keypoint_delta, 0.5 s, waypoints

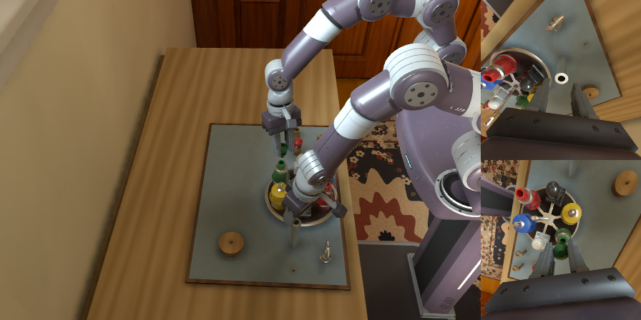R 93 888 821, 8 98 -18, -91 0 -42, 28. L 113 921 623, -12 98 13, -75 0 -66, 42. Base. Camera 1873, -2 75 66, 100 3 0

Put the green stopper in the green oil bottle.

R497506494489500495515500505 L501505499499499499499499499 B500500500
